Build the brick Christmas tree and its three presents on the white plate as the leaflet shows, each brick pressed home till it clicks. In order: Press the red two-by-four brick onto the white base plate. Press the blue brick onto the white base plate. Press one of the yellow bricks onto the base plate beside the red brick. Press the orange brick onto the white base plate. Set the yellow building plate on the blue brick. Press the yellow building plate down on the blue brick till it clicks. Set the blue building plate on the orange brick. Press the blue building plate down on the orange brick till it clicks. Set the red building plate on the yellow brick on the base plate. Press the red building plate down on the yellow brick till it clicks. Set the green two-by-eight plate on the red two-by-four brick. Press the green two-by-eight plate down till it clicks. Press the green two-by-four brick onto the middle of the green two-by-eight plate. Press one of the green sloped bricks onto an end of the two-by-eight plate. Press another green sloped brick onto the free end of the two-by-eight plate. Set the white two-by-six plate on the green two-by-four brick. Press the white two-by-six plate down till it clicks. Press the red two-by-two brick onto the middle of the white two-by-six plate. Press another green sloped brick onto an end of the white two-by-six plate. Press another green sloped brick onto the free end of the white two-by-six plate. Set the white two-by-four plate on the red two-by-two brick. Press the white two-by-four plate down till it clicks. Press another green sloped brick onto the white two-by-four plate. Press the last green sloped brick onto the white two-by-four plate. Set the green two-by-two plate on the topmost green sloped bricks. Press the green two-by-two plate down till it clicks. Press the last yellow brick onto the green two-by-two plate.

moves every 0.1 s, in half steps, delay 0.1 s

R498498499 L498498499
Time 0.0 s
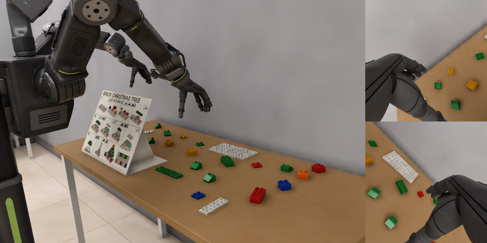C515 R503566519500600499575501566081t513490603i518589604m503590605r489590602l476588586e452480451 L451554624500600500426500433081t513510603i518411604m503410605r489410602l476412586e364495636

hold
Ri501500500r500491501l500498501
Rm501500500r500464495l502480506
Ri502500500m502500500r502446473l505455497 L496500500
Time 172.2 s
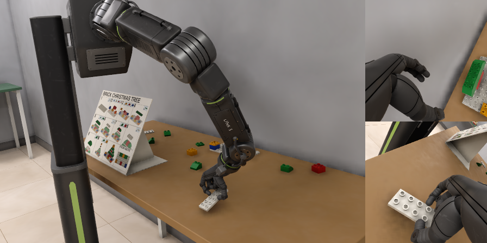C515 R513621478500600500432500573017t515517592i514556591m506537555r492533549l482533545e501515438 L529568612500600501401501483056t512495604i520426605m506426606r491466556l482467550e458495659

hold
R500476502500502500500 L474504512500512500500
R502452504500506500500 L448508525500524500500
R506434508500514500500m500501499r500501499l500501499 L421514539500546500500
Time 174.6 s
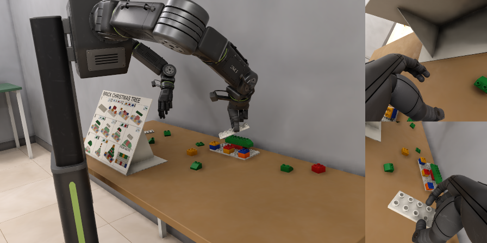C515 R535579509500600500508500600017t513518592i514557592m506538552r492536547l482535542e500500433 L471596641501600500524500597056t512495604i520426605m506426606r491466556l482467550e426502669

R515466568502532500500
R511466568500532500500
R509468570500530500500 L498500500
R505470570500528500500e539500537
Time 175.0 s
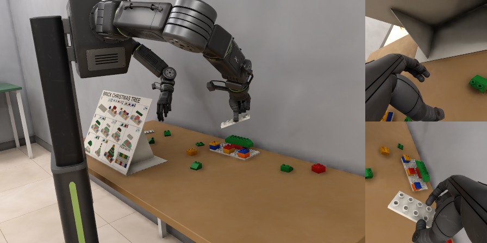C515 R538574520500600500525500597017t513518592i514557592m506538552r492536547l482535542e505500437 L470597641500600501525499597056t512495604i520426605m506426606r491466556l482467550e426503669

R503470572502526498500e539502539
R499470572502522498500e539506543
R495472572502520498500e539508545
R491480570502516500500
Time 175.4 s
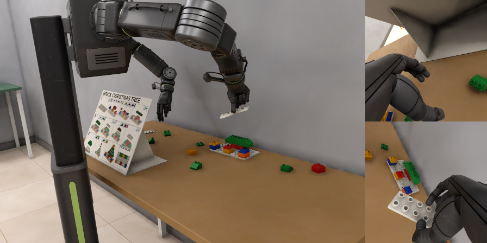C515 R538570531500600500537500593017t513518592i514557592m506538552r492536547l482535542e511501443 L471597641500600501525499597056t512495604i520426605m506426606r491466556l482467550e426502669

R489488566
R489494550
hold
hold
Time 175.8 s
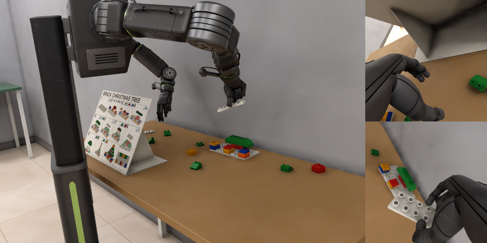C515 R537568541500600500543500590017t513518592i514557592m506538552r492536547l482535542e516502449 L471597641500600501525499597056t512495604i520426605m506426606r491466556l482467550e426502669

R496500502
hold
hold
hold
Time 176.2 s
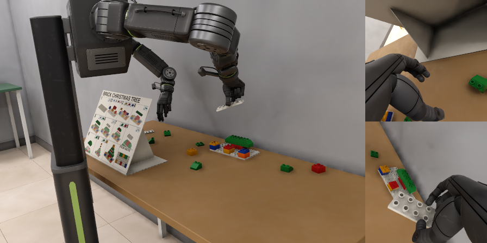C515 R537568542500600501543499590017t513518592i514557592m506538552r492536547l482535542e516503450 L471597641500600501525499597056t512495604i520426605m506426606r491466556l482467550e426502669

hold
R498500496
R498500494
hold
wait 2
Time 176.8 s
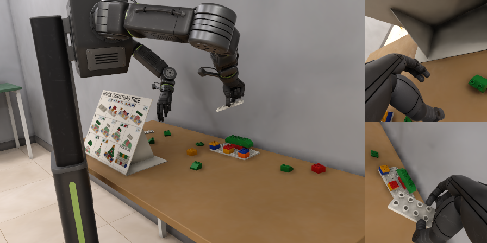C515 R537568541500600501543499590017t513518592i514557592m506538552r492536547l482535542e516503449 L470597641500600501525499597056t512495604i520426605m506426606r491466556l482467550e426502669

hold
B502497507
B506492522
R500500498 B510486540
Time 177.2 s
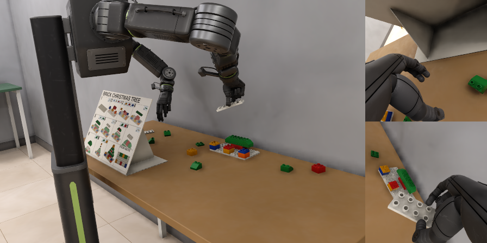C515 R538568543500600501540499592017t513518592i514557592m506538552r492536547l482535542e519503451 L469597642500600501522499597056t512495604i520426605m506426606r491466556l482467550e424503668

B514482554
B517479563
B518478566
B517479562
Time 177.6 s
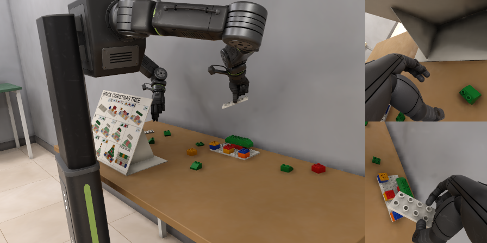C515 R545569558500600501524499597017t513518592i514557592m506538552r492536547l482535542e542503464 L460597643500600501505499600056t512495604i520426605m506426606r491466556l482467550e411503662

B514482551
B509487536
B504494518
hold
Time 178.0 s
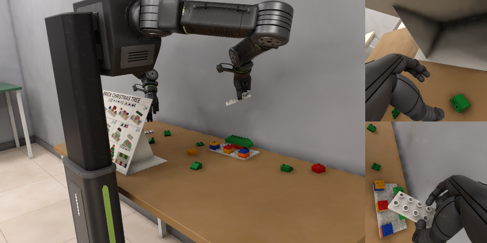C515 R548569568499600501513499599017t513518592i514557592m506538552r492536547l482535542e556502474 L454597643500600501494499600056t512495604i520426605m506426606r491466556l482467550e403502656

hold
hold
hold
hold
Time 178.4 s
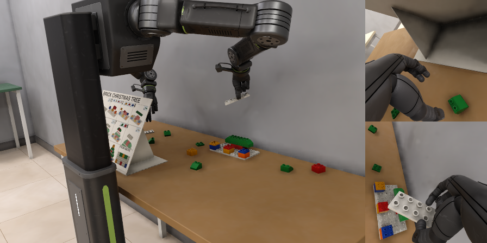C515 R547568568500600501513500599017t513518592i514557592m506538552r492536547l482535542e555503474 L453597643500600501494499600056t512495604i520426605m506426606r491466556l482467550e403502656

hold
hold
hold
hold
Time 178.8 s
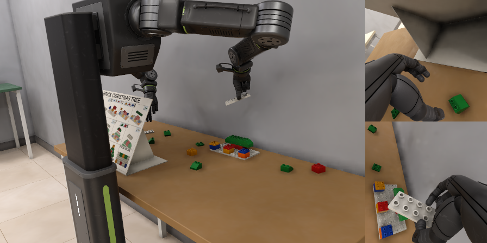C515 R548568568500600501513499599017t513518592i514557592m506538552r492536547l482535542e555503474 L454597643500600501494499600056t512495604i520426605m506426606r491466556l482467550e403502656

hold
R500516513499506502500 L500532500500496500500
R499532527501510504500 L501564503500492500500
R499546540500518506500 L500588500500496500500
